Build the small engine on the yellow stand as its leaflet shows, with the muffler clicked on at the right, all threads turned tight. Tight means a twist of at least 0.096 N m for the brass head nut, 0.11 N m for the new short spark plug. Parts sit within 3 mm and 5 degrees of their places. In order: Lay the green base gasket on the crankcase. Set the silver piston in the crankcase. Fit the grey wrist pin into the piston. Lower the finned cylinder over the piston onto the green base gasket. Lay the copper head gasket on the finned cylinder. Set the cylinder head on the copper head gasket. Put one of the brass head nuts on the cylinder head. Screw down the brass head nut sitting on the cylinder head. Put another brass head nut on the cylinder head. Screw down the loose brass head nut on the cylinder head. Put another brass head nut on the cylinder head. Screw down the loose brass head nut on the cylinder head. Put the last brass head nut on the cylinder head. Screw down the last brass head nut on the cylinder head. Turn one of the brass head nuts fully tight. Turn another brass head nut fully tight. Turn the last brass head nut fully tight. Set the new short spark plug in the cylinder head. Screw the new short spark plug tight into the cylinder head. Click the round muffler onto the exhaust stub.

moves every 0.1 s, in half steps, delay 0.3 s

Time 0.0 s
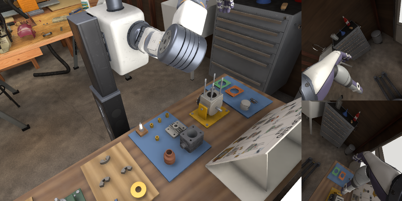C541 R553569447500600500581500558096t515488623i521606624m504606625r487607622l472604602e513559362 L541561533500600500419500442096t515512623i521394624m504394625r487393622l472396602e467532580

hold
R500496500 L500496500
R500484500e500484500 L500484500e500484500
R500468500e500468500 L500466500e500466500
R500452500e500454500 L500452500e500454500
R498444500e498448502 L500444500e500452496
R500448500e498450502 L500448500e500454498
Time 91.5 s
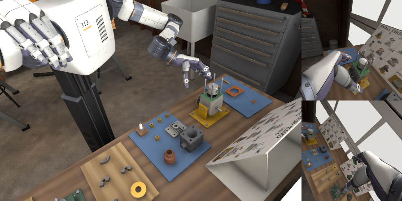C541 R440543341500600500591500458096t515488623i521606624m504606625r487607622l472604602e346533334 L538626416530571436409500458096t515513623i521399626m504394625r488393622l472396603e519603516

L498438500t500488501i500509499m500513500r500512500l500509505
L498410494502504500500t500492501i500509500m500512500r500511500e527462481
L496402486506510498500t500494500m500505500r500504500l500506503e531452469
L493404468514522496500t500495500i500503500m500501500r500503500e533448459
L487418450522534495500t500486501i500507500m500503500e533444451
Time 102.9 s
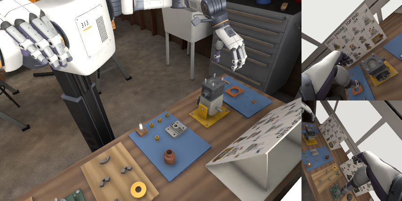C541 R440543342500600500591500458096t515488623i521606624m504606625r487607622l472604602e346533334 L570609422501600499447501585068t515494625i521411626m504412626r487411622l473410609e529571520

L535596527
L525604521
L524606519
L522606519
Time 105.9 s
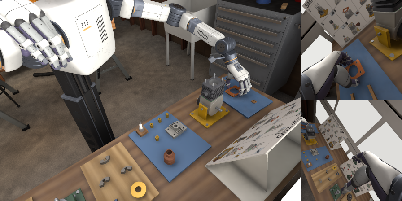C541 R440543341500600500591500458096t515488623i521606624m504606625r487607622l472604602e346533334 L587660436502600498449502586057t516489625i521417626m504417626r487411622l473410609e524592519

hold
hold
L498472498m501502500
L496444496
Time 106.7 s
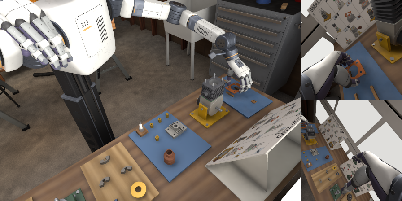C541 R440543342500600500591500458096t515488623i521606624m504606625r487607622l472604602e346533334 L586649435502600498449503586056t516489625i521418626m505419626r487411622l473410609e525588521

L467406473
L469408473
L467408473500498502500
L463412469
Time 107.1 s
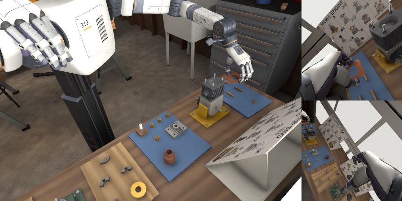C541 R440543341500600500591500458096t515488623i521606624m504606625r487607622l472604602e346533334 L580632430502600498448503585056t516489625i521418626m505418626r487411622l473410609e527579523

L453424461e510464486
L441438450500498500500
L431460444
L426480440502498500500
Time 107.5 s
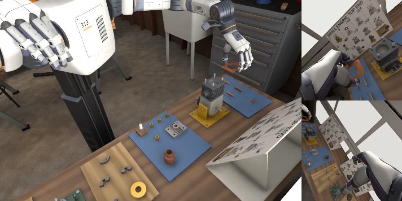C541 R440543342500600500591500458096t515488623i521606624m504606625r487607622l472604602e346533334 L572614424501600498447502585056t516489625i521418626m505418626r487411622l473410609e528572522

L424494438502498500500
L430502440500496500500
L447518457
L471530477
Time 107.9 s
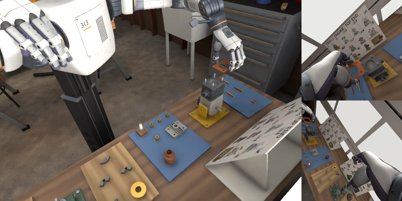C541 R440543341500600500591500458096t515488623i521606624m504606625r487607622l472604602e346533334 L556608410502600499445502584056t516489625i521418626m505418626r487411622l473410609e531570514

L488524492
hold
hold
hold
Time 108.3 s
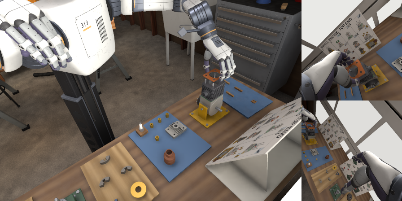C541 R440543341500600500591500458096t515488623i521606624m504606625r487607622l472604602e346533334 L550612405502600499444502583056t516489625i521418626m505418626r487411622l473410609e532573509

L500510500
L500518500
L500524500
L500524500
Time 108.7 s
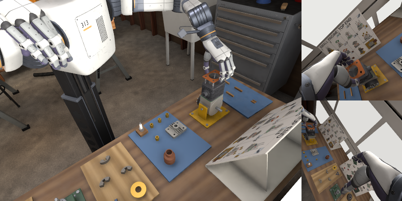C541 R440543341500600500591500458096t515488623i521606624m504606625r487607622l472604602e346533334 L550613405502600498444502583056t516489625i521418626m505418626r487411622l473410609e532573509

L500526500
L500524500e500502498
L500516500500498498500
hold
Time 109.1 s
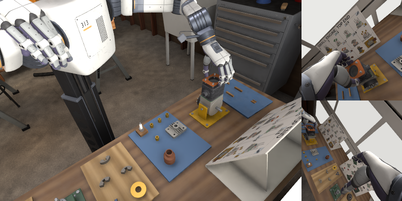C541 R440543342500600500591500458096t515488623i521606624m504606625r487607622l472604602e346533334 L550619405502600499444502583056t516489625i521418626m505418626r487411622l473410609e531576510

hold
hold
Lt500499500m499500500
Lt500501500m500501500l500499500
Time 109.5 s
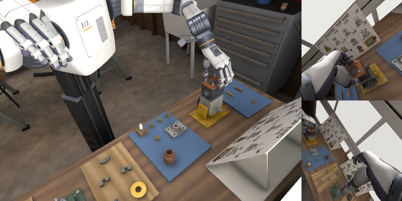C541 R440543341500600500591500458096t515488623i521606624m504606625r487607622l472604602e346533334 L550620405503600499444503583056t516489625i521418626m504418626r487411622l473410609e531575510

Lt500502500i500498500m500498500r500498500l500498499
Lt500505500i500495500m501496500r500495500l500496499
Lt500506500i500493500m500491500r500495500l500496498
Li500496500m500494500r500499500l500499500
Lt499502500m499497499r500503500l499501501
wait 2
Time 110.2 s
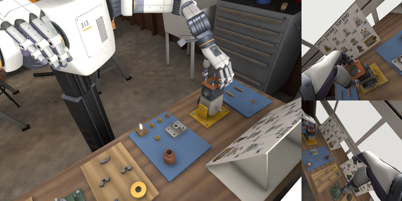C541 R440543341500600500591500458096t515488623i521606624m504606625r487607622l472604602e346533334 L550620405503600499444503583068t516494625i521412626m505411626r487407622l473408608e531575510

Li500499500
hold
hold
L498474498t500501500m500499500r500499500l500497499
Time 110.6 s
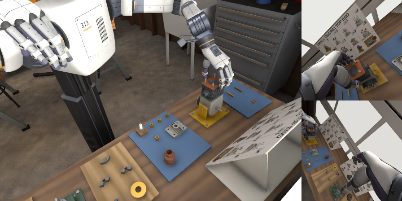C541 R440543341500600500591500458096t515488623i521606624m504606625r487607622l472604602e346533334 L550620405503600499444503583070t515496625i521411626m504410625r487410622l472410609e531575510

L492450496
L468442481
L441454468502498502500
L419470456
L411486450500498500500
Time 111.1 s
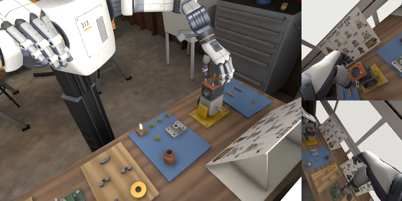C541 R440543342500600500591500458096t515488623i521606624m504606625r487607622l472604602e346533334 L546611403502600498444503583071t515496625i521411626m504410625r487409622l472407608e532572508

L409500450500498500500
L411512452500496502500e500504430
L423538458e496518438
L437564464e493534454
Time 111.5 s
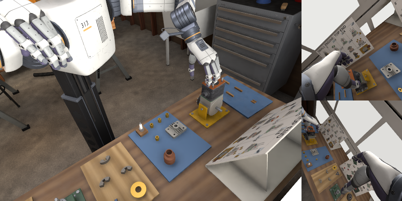C541 R440543341500600500591500458096t515488623i521606624m504606625r487607622l472604602e346533334 L528609393502600499442502581071t515496625i521411626m504410625r487409622l472407608e533571496

L455586477500500500500e489548468
L468596483e487554478
L476602487e484558486
L478602487e482558486
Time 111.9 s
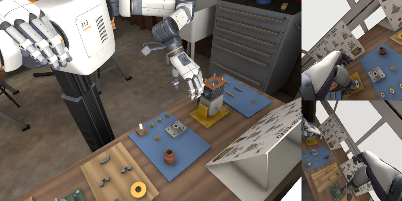C541 R440543341500600500591500458096t515488623i521606624m504606625r487607622l472604602e346533334 L516622387502600499441502581071t515496625i521411626m504410625r487409622l472407608e532577486

L480598489498498500500e480556487
L478592489e480552487
L482578492
L486558492
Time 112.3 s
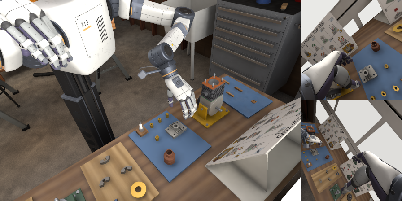C541 R440543342500600500591500458096t515488623i521606624m504606625r487607622l472604602e346533334 L512640384501600499441502580071t515496625i521411626m504410625r487409622l472407608e528589483

L494530496
L498512500
hold
hold
